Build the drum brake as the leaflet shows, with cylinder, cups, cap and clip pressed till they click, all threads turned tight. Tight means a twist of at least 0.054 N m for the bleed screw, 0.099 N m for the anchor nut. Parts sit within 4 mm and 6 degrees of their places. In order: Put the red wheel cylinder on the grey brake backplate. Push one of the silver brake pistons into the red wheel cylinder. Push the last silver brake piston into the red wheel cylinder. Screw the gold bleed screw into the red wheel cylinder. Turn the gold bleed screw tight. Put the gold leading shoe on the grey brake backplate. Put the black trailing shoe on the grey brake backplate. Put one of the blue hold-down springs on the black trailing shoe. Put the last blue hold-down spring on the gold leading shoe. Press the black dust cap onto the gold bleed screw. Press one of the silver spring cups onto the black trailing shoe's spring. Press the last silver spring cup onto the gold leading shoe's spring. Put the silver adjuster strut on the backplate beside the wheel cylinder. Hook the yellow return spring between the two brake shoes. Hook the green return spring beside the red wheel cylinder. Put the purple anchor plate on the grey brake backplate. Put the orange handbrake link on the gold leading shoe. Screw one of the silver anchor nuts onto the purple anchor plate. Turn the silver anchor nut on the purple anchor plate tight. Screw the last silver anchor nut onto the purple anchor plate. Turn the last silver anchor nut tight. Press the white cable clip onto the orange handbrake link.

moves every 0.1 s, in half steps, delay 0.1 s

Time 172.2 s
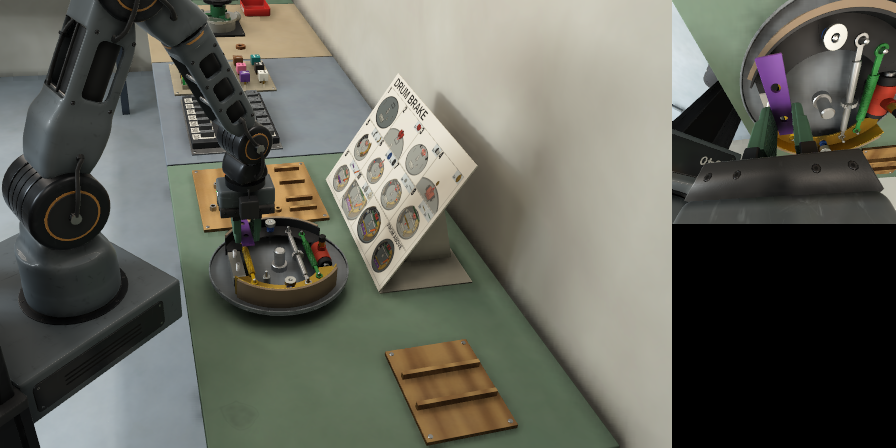C534 R470682497500600501597499526021e436561471

R492526457
R498524483
R501510496
hold
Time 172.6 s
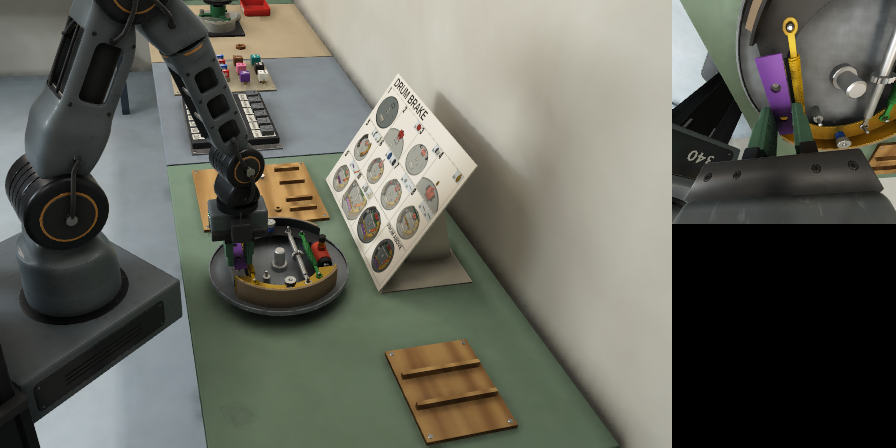C534 R468686488500600500597500526021e437561467

hold
R500506500
R500512500
R500516500
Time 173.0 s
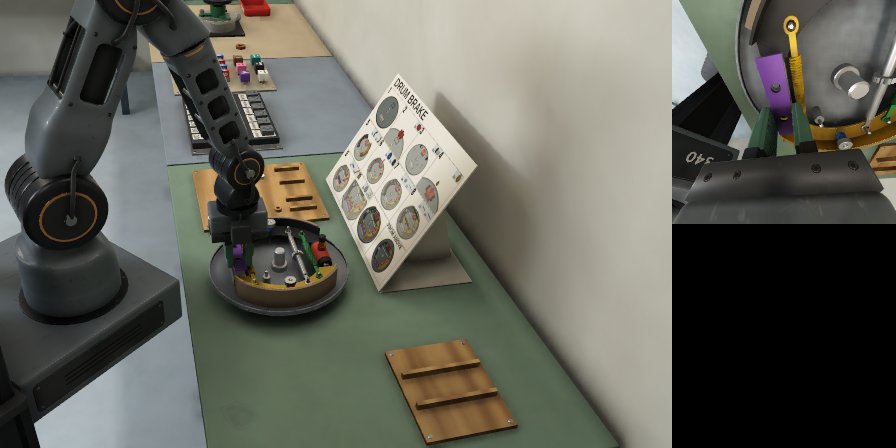C534 R468687488500600500597500526021e438561468

R500516500
R500510500
hold
hold
